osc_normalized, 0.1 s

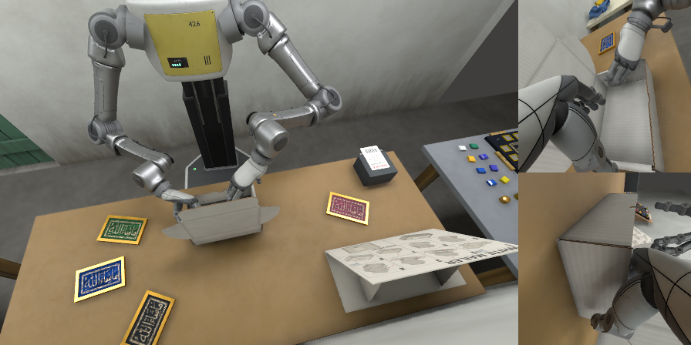R 632 -63 47, 83 8 -56, -6 100 5, 29, tips 15 28 134, 25 73 135, 7 73 135, -11 74 131. L 562 137 137, 0 0 -100, -55 83 0, 104, tips 9 10 133, 25 -112 135, 6 -113 135, -12 -113 132. Base. Camera 983 130 877, -55 8 -83, 14 99 0

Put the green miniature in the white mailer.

[-0.006, -0.003, 0.003, 0.000, 0.000, 0.000, 0.44, 0.000, 0.000, 0.000, 0.000, 0.000, 0.000, 0.000, 0.000, 0.000, 0.000, 0.000, 0.000, 0.000, 0.000, 0.000, 0.000, 0.000, 0.000, -1.00, 0.000, 0.000, 0.000, 0.000, 0.000, 0.000, 0.000, 0.000, 0.000, 0.000, 0.000, 0.000, 0.000, 0.000, 0.000]
